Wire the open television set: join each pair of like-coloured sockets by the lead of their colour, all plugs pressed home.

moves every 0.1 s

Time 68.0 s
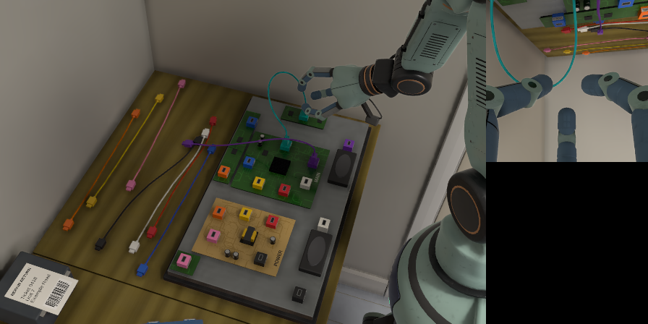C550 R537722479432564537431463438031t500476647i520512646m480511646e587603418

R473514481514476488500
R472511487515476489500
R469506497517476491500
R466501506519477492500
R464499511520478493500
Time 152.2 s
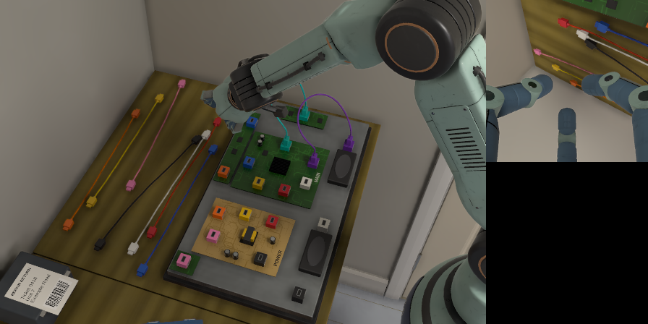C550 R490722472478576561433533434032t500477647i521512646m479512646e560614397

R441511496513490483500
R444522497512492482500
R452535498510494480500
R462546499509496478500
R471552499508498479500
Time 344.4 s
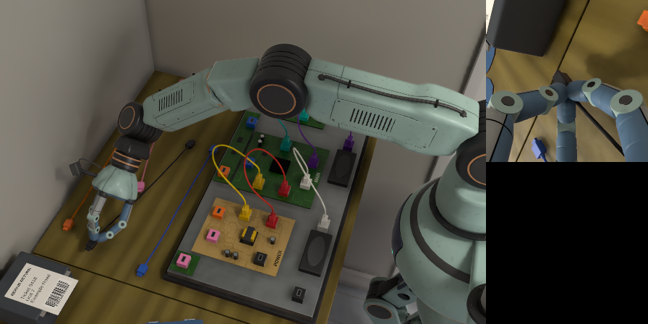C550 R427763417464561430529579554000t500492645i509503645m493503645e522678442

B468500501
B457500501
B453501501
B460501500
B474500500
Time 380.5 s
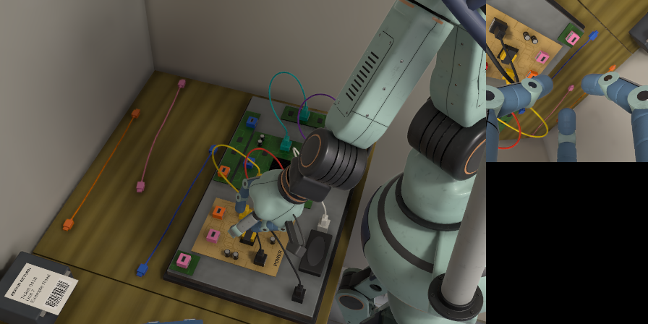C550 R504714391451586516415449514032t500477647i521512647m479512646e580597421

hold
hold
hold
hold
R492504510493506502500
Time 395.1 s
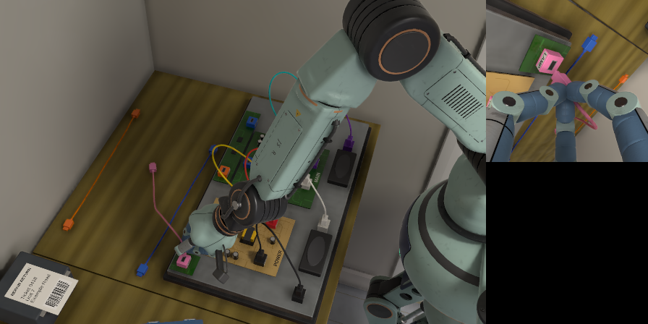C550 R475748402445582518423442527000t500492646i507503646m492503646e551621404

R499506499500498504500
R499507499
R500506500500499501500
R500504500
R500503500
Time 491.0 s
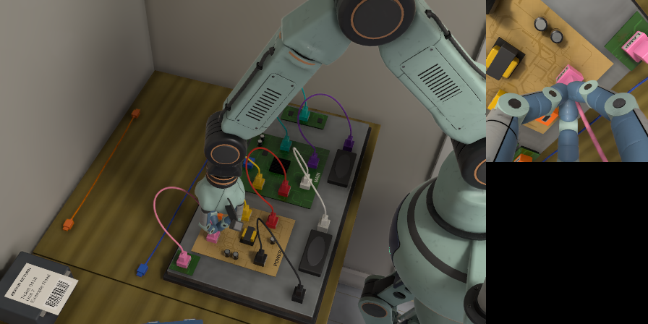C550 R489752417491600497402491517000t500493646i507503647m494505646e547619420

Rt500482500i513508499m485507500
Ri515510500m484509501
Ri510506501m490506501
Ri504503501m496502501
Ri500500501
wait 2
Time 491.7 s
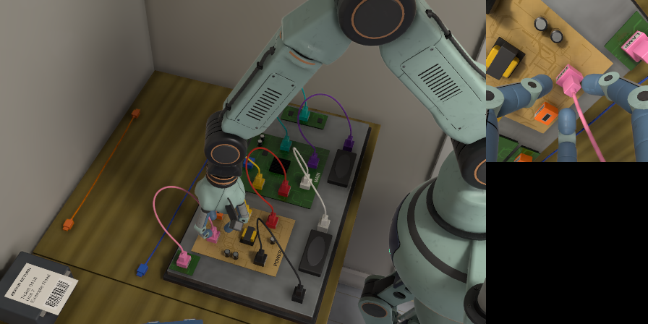C550 R489752417491600497402491517032t500476647i521512647m479512647e548619420

R501491500
R502473501
R503457502502497500500
R503447504506493500500
R496450512509488500500
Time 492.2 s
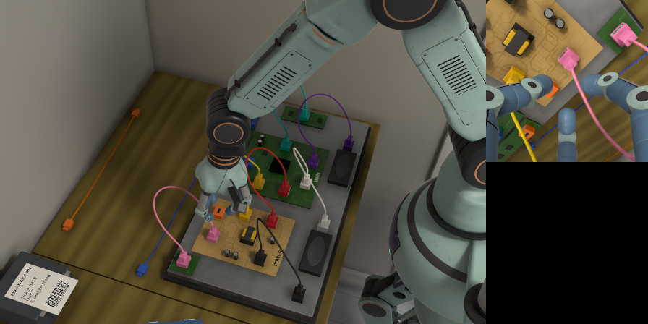C550 R490735418490599501401490512032t500476647i520512647m479512647e559611419

R483465528512484499500
R473483541515482498500
R468497547516481497500
R467505550516481497500
R468509550515482496500
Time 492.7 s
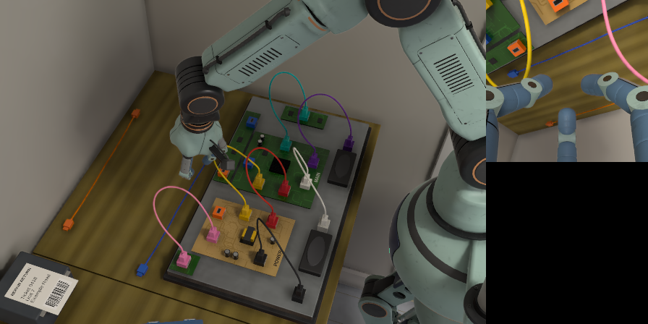C550 R477726439490597523403495477031t500476647i520512647m479512647e554614422

R468510551516482495500
R467511551516482495500
R467512550516482494500
R468513550516482493500
R467513550516482492500
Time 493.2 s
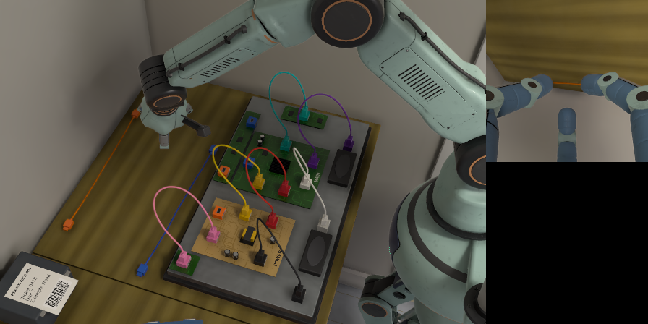C550 R459731467489588546416516448031t500476647i520512647m479512647e539628429

R467514551516483491500
R468516550516484491500
R468518550516484490500
R468520548516484489500
R469524547517485488500
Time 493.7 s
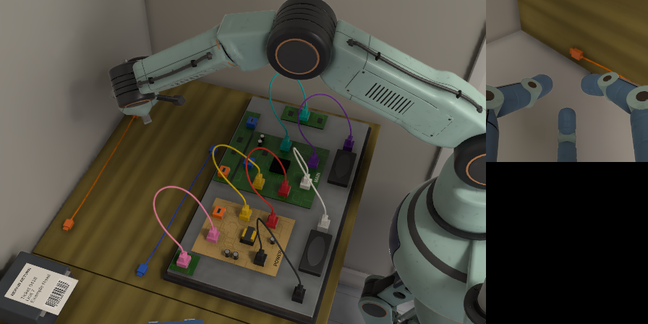C550 R442738495488575566440548435031t500476647i520512647m479512647e526652437

R474534540516486488500
R483547528516487488500
R491551517514489489500
R496548510509493493500
R498534507505496497500
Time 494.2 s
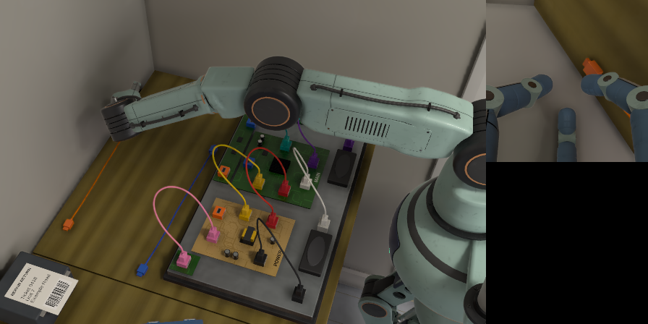C550 R434759509488559580465573441031t500476647i520512647m479512647e518686440

R499518504
hold
hold
hold
hold
R501506500t500506500i495497500m505497500
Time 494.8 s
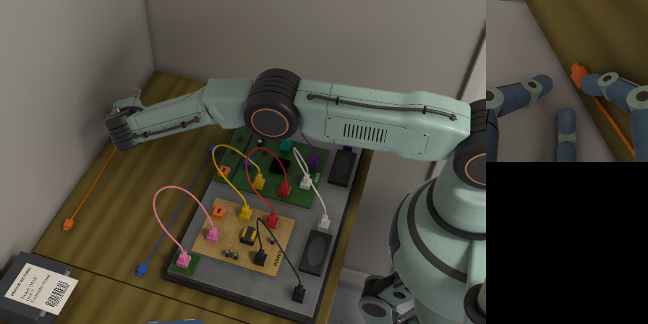C550 R434764510487557581467574442031t500476647i520512647m479512647e518690441

R502511500
R501511500t500506500i495497500m505497500
R500509500t500506500i495497500m505497500
R500509500t500506500i495499500m505497500
R500509501t500506500i496501501m505497500
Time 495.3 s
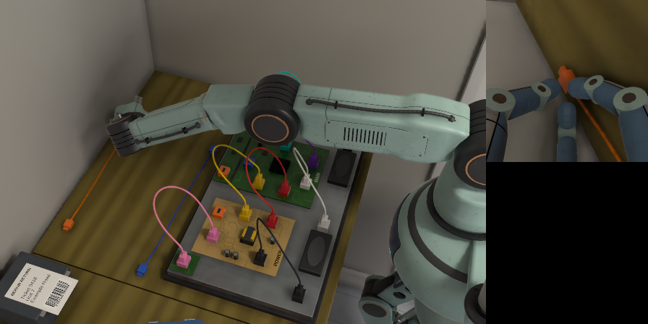C550 R434768510487558581467574442012t500486647i511502645m486508647e519694441

R500509501t500506499i496502501m506497499
R500508501t500506500i497503502m506497500
R500507501t500506499i497504502m505497499
R499508501t500507499i496504502m505497500
Rt500509498i495503501m505497499
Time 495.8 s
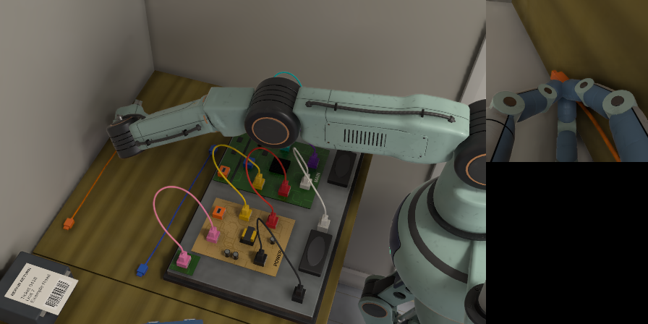C550 R434769510487558581467574442002t500489649i507498646m493504647e519696440

Ri498505501m505497500
Rt500505497m506497499
R500506502t500509496i493502498m505498497
R500504502t500513494i488500495m509495494
R500500502t500514494m509495494
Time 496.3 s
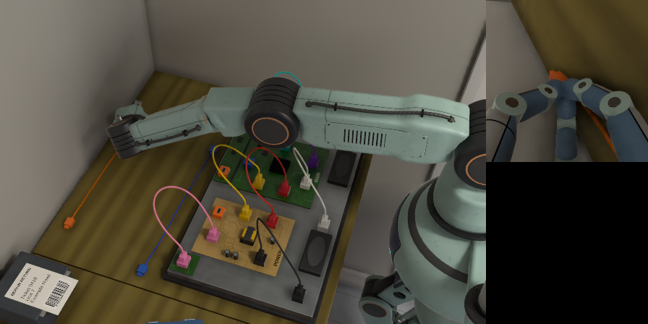C550 R434769510487558581467574442000t500490649i507498647m495502647e519695440

R499496502t500514494i487498494m510495494
R499492501t500514493i486496493m511494493
R500486500t500514493i485495492m512492492
R500483500t500515492i484494490m513492491
R500489500i483493489m514491490
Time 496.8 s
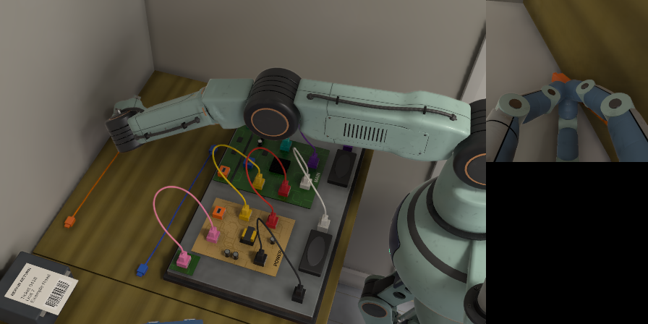C550 R434765510486557581467574442000t500492649i507501648m496503647e518689441

Rt500516491i482492488m515490489
Rt500517491i480492488m516490489
Rt500518490i479491487m517489488
hold
hold
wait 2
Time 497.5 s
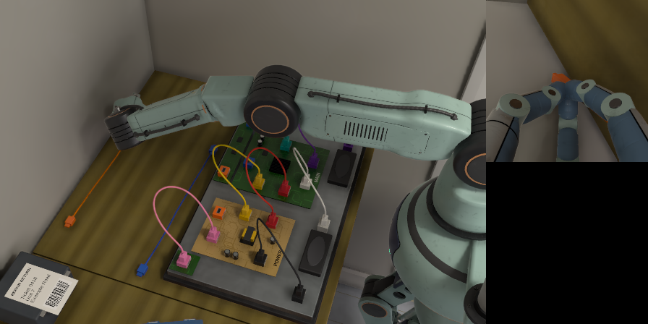C550 R434763510487557581467574442000t500493648i507501648m496504647e518689441

hold
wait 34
R507493490496499494500
R515485479492497488500
R521482469489494483500
R525486464486493478500
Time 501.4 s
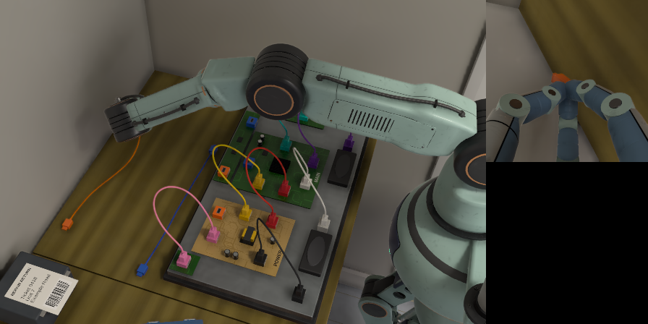C550 R441758500494569572486571431000t500493648i507501648m496504647e519675439

R526488462483492476500
R526489461482491477500
R526489461481490478500
R527489461481489478500
R527489461480489479500
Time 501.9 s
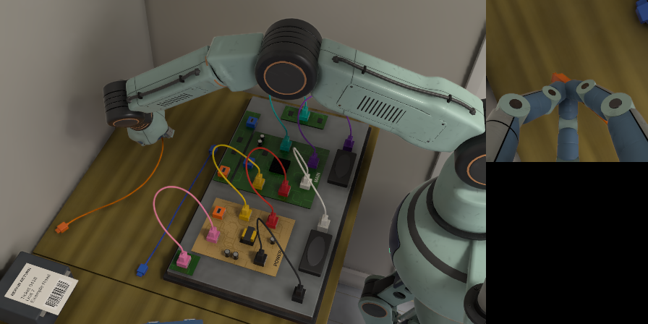C550 R456752479515587548526543413000t500493648i507501648m496504647e522659435

R526490461479489480500
R526490461478488481500
R527490461477488482500
R526491461477488483500
R526491461476488484500
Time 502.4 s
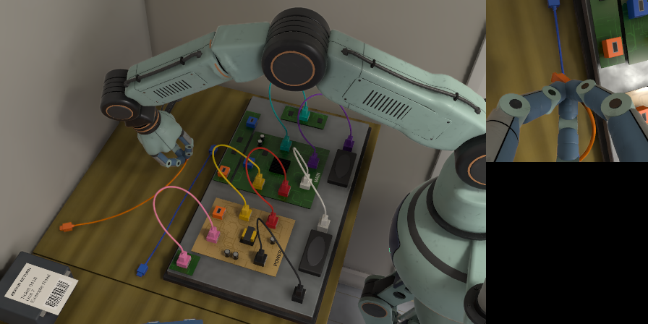C550 R471747457538591518552495415000t500493648i507501648m496503647e525653433

R527492461475488485500
R527493461475489486500
R526494461475489488500
R524497464476490489500
R518505473480493492500
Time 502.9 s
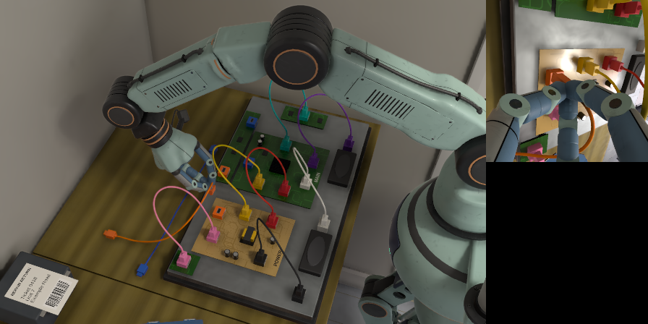C550 R485744436557582489562449440000t500493648i507501648m496503647e525651432

R512513482486496495500
R507510490493498497500
hold
R500500500499500500500
hold
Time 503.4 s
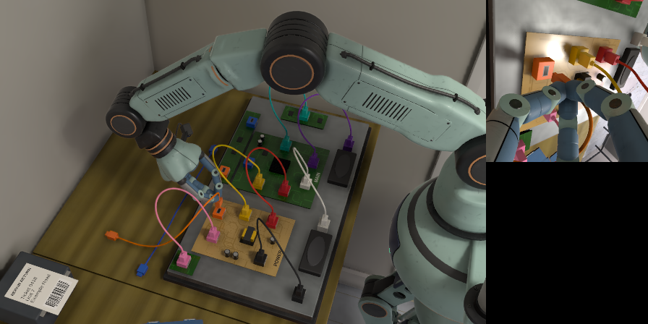C550 R488748432560578483561442447000t500493648i507501648m496503647e524653432

hold
hold
hold
hold
hold
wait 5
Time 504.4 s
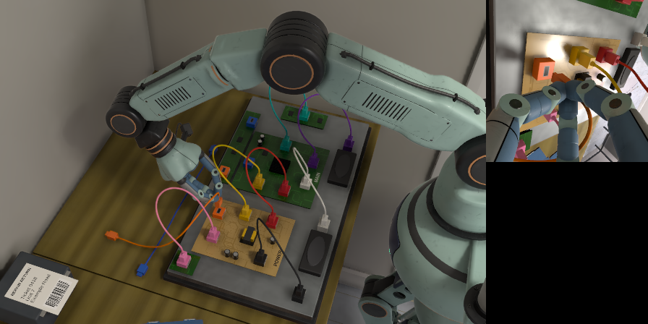C550 R487748433560578483561442447000t500493648i507501648m496503647e524654432

hold
hold
hold
hold
hold
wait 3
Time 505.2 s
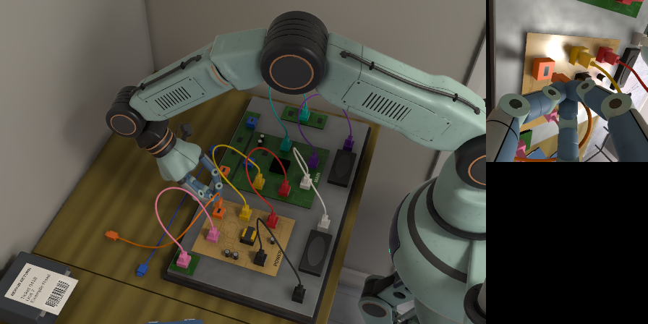C550 R487748433560578483561442447000t500493648i507501648m496503647e524654432

hold
hold
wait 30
R500505500498498498500
R499509501495498497500
R499509501496499497500
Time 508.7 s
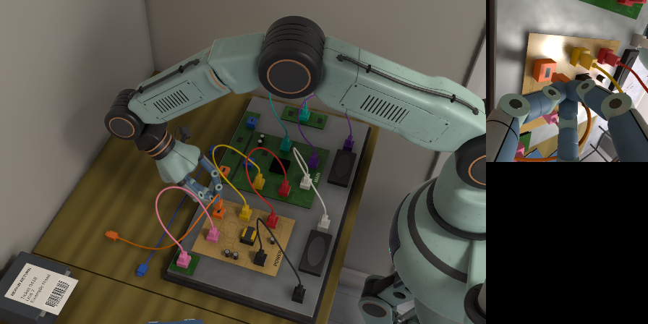C550 R487749433562576482561438450000t500493648i507501648m496503647e523657433

R499506500
R500505500
R500504500
R500504500
R500505500
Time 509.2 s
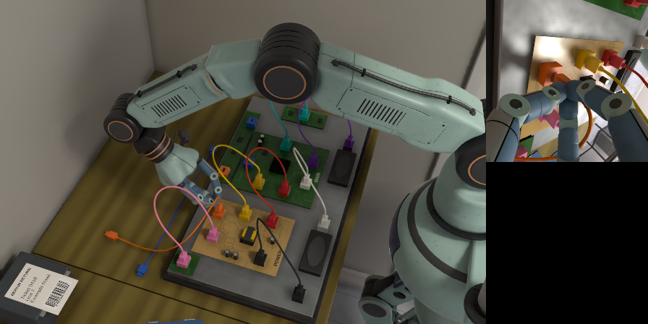C550 R487752433563575481560437451000t500493648i507501648m496504647e522660433

R500507500
R500509500
R499511501
R499513501
R500515500i478489485
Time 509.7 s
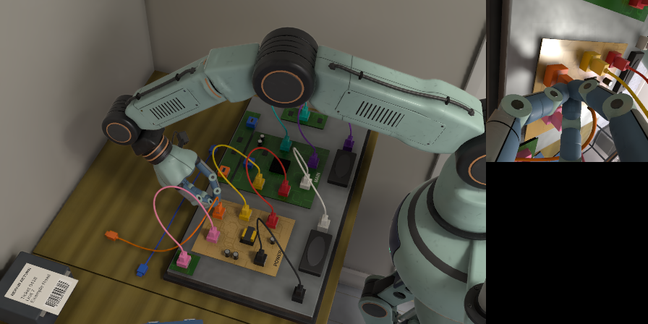C550 R486753433563575481560437451000t500495648i508503649m498507647e521663433

R500515499m515486488
R500514500
Rt500512493i479487486m514484489
R502512499t500507496i484488490m509486492
Rt500504498i487490493m505487495
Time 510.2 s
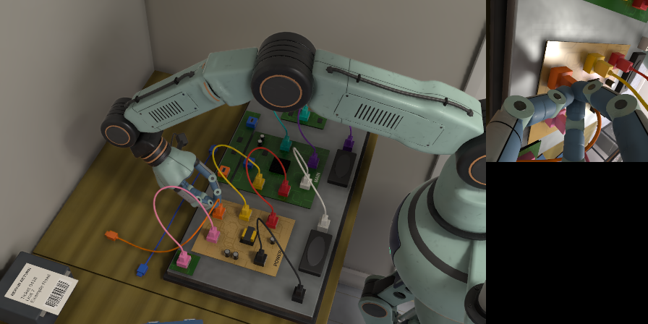C550 R486755433564575481559436451000t500499646i508508649m498511647e520665433

hold
hold
hold
hold
hold
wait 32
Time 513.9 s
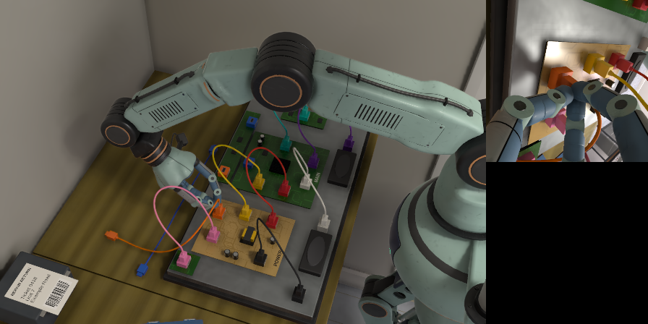C550 R486755433564575481560436451000t500498646i508508649m498511647e520665433

R503507498
R503503498
R504500498
R503497499i487491493
R503497499i487492493m507490495
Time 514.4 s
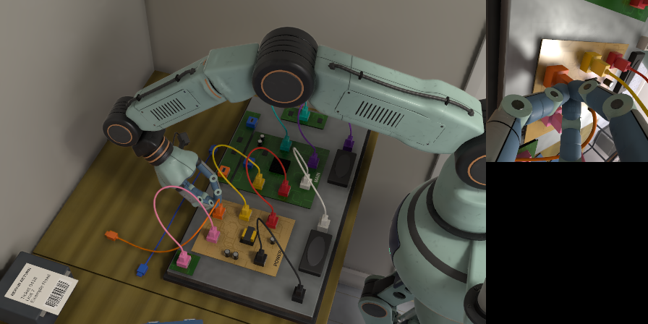C550 R487754433563575481560437451000t500495648i507503649m497506647e521662433

R502497499t500509495i486493492m508490494
Ri485492491m509490493
R501499500t500511494i483492490m510490492
Rt500512493i482491489m512489491
Rt500513493i481491488m513488490
Rt500513492i480490487
Rt500514492i479490486m515487489
Rt500515491i478489485m516487487
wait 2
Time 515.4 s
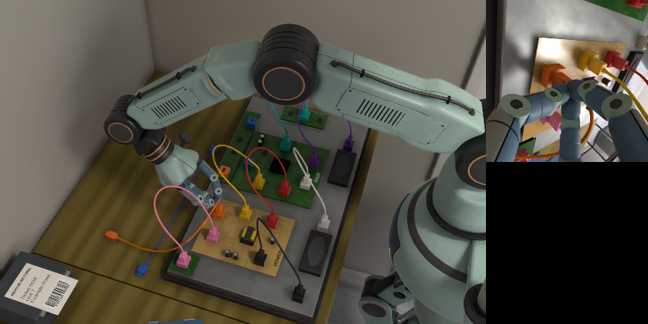C550 R487753433563575481560437451000t500495647i508503649m498506647e522660433

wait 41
R500500500
hold
hold
hold
hold
hold
hold
hold
hold
hold
hold
hold
hold
hold
hold
hold
hold
hold
hold
hold
hold
hold
hold
hold
hold
hold
hold
hold
hold
hold
hold
hold
hold
hold
hold
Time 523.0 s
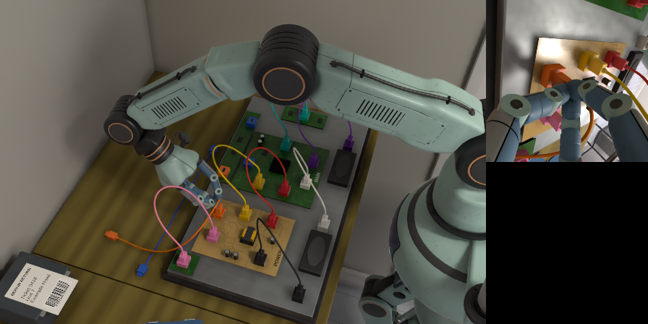C550 R487753433563575481560437451000t500495647i508503649m498506647e522661433

hold
hold
hold
hold
hold
hold
hold
hold
hold
hold
hold
hold
hold
hold
hold
hold
hold
hold
hold
hold
hold
hold
hold
hold
hold
hold
hold
hold
hold
hold
hold
hold
hold
hold
hold
hold
hold
hold
hold
hold
hold
hold
hold
hold
hold
hold
hold
hold
hold
hold
hold
hold
hold
hold
hold
hold
hold
hold
hold
hold
hold
hold
hold
Rm515486488
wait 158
Rt500514492m515487488
Rt500506495i487495490m507492493
Rt500491499i502503496m492501498
Rt500482500i512509498m483506500
Ri513509500m482506501
Ri511507501
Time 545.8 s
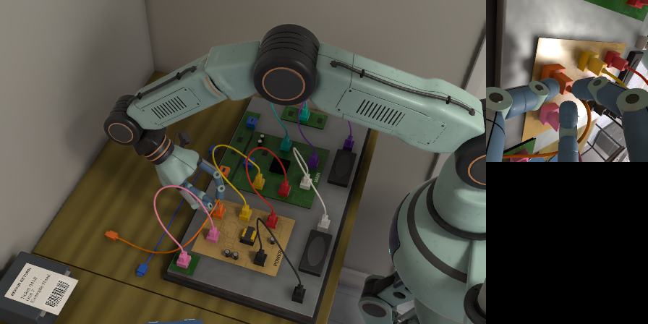C550 R487753433563575481560437451021t500480647i515509646m485510646e522661433

Rt500496500m494502501
hold
hold
hold
R497497501500500501500
R487484504501500506500
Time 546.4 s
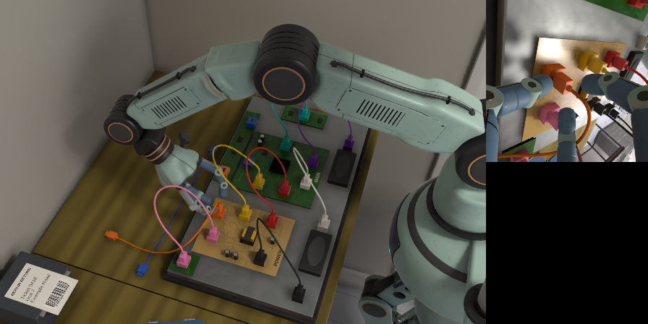C550 R487753433563575481560437451031t500476647i521512647m479512647e522660433

R478473508503502510500
R477473510506509510500
R481481509507517508500
R487488507508524506500
R492493505509528504500
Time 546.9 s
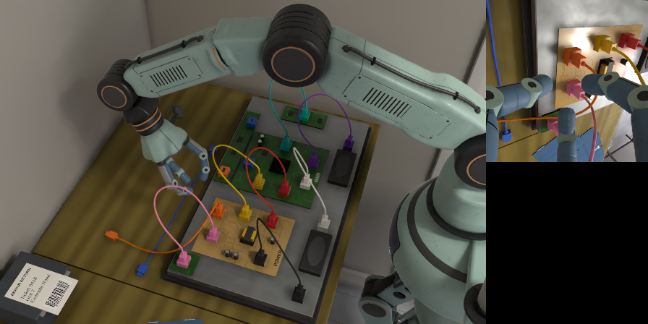C550 R476741437545586478555453431032t500476647i521512647m479512647e526651435

R494496505509530503500
R494496504508530503500
R495496504507530502500
R495497505506531501500
R494497504506531501500
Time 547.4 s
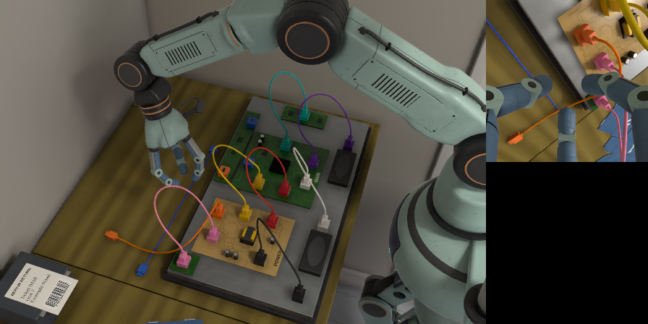C550 R472739439526592470509467406032t500476647i521512647m479512647e531643438

R494496504505531501500
R495497505504531500500
R495497505503531500500
R495497504502530500500
R495497504502530500500
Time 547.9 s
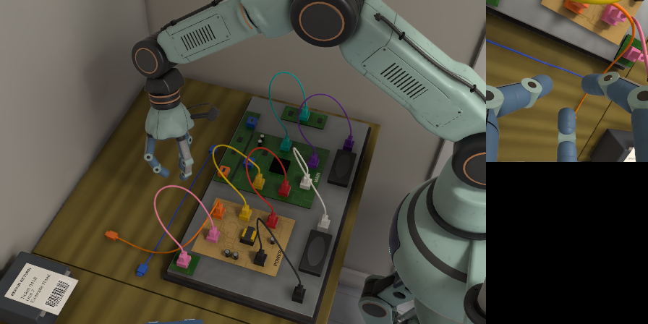C550 R468738441507594467455474415032t500476647i521512647m479512647e536635440

R494498504501531499500
R495498504500532499500
R495498505500531499500
R495497505499531499500
R494498504498531499500
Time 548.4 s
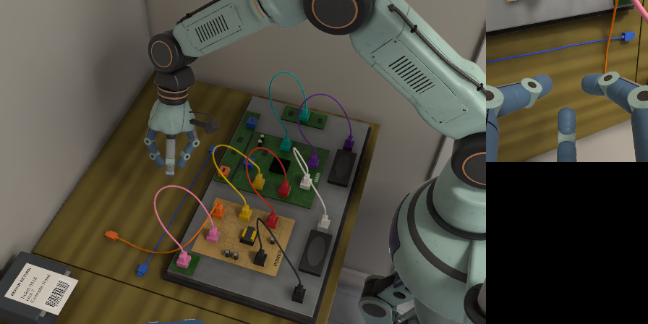C550 R465737444491594468417475450032t500476647i521512647m479512647e541630440

R494498504497531500500
R494498504497531500500
R495498504497530499500
R495498504496530499500
R494498504495531500500
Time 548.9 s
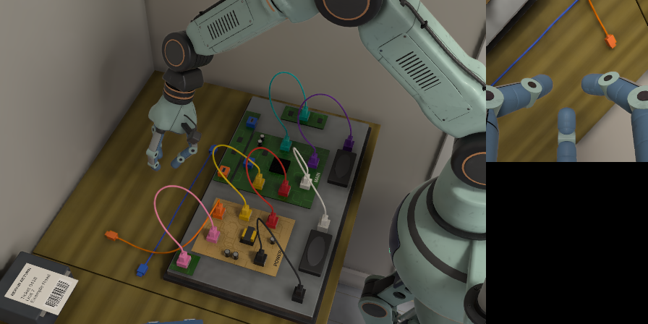C550 R461735446474593473404476511032t500476647i521512647m479512647e545626440

R494498505494531501500
R495499504494531501500
R495499504494530500500
R494498504493530501500
R494498504492530502500
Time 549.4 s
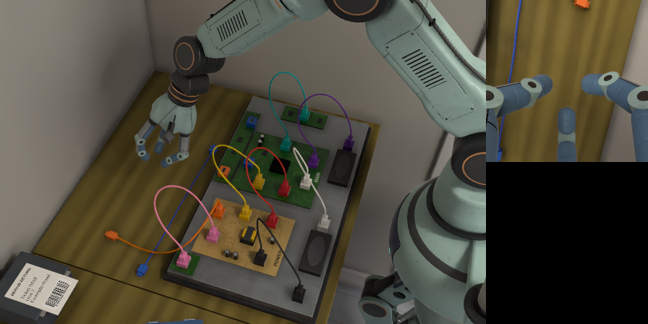C550 R457734449459590482427480565032t500476647i521512647m479512647e547623438

R494498504492530502500
R494499504492529502500
R494499504492529503500
R494498504491529503500
R494498504490530504500
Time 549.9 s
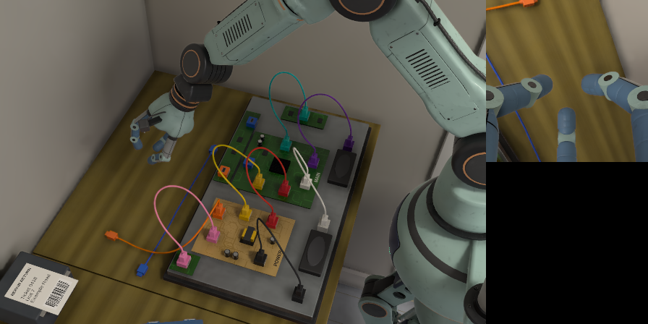C550 R454733451449586493474492596032t500476647i521512647m479512647e548621436

R495499505490529504500
R495499505491529504500
R495500505491529505500
R495500504490529506500
R494499505489529507500
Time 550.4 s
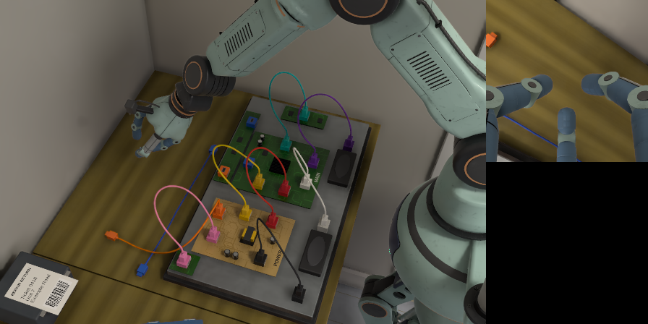C550 R451733454442581506524509597032t500476647i521512647m479512647e548621434

R493498504489528508500
R493499504489527508500
R493499504489527509500
R493498503489527510500
R492497503489527512500
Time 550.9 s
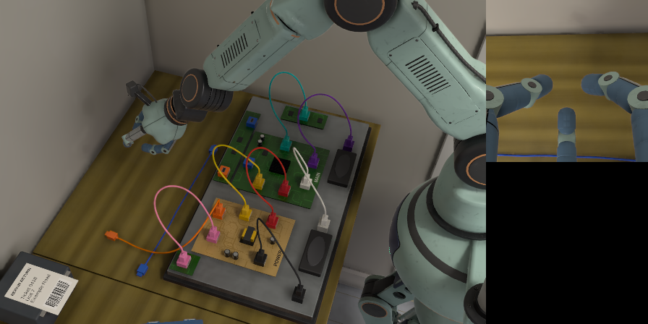C550 R447732457437575522568538563032t500476647i521512647m479512647e546622431

R492497504488526513500
R491497503488526513500
R492498503488526513500
R493499504488525513500
R493498504489524514500
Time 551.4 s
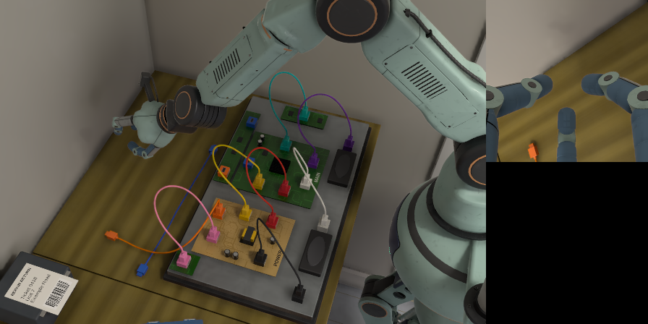C550 R443731459435567536576562520032t500476647i521512647m479512647e542625428

R493499504490523514500
R494499503491519512500
R496499502493515510500
R498500501497508505500
hold
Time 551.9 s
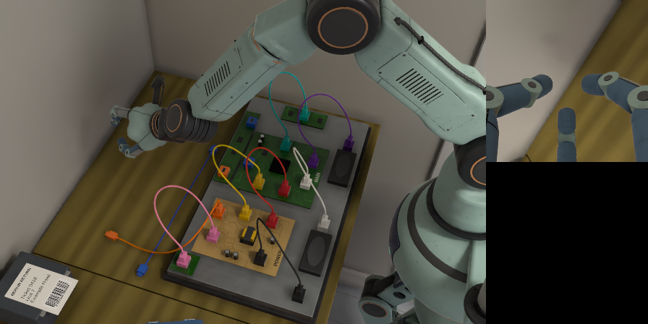C550 R440730461437561548561577482032t500476647i521512647m479512647e539628426

R500499500500500500500
hold
hold
B499504500
B498510500
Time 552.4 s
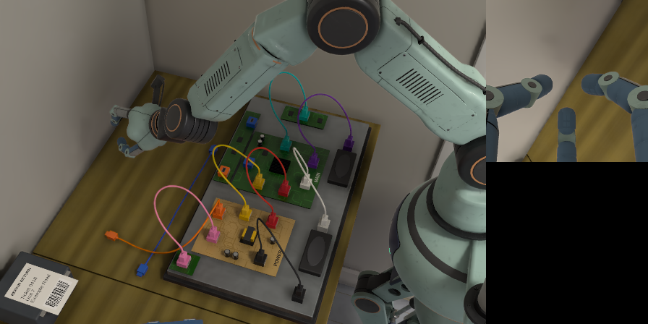C550 R440730461437561548561577482032t500476647i521512647m479512647e539628425

B496516500
B494522500
R500500499 B493527500
B492530499
B492533499
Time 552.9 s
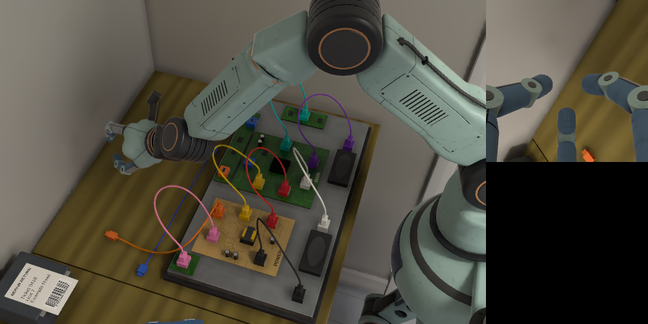C550 R439730448437561548561577482032t500476647i521512647m479512647e538628413

B491534500
B491534500
B491533500
B492531500
B493528500
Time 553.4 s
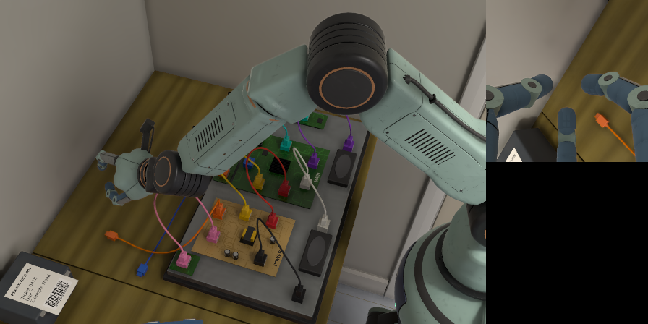C550 R438730429437561548561578482032t500476647i521512647m479512647e537628394

B494523499
B496518499
B497512500
B499506500
hold
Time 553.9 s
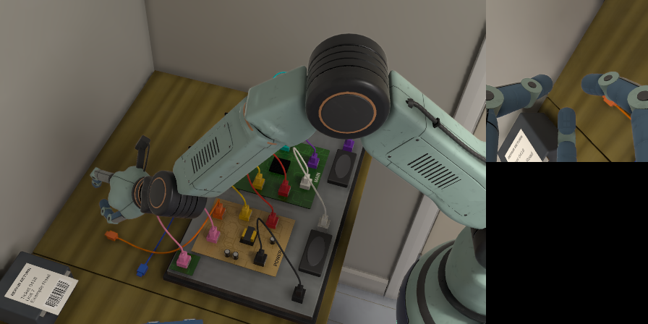C550 R437730420437561548561578482032t500476647i521512647m479512647e536628385

hold
hold
hold
R500516499
R500533499
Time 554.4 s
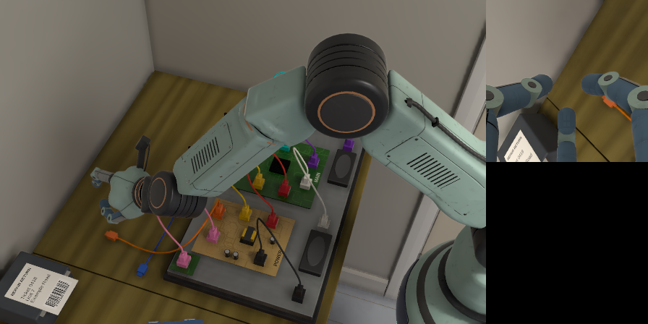C550 R437730421437560548560578482032t500476647i521512647m479512647e535630385

R499541499
R499540499
R501540499
R501540499
R500539499500499501500
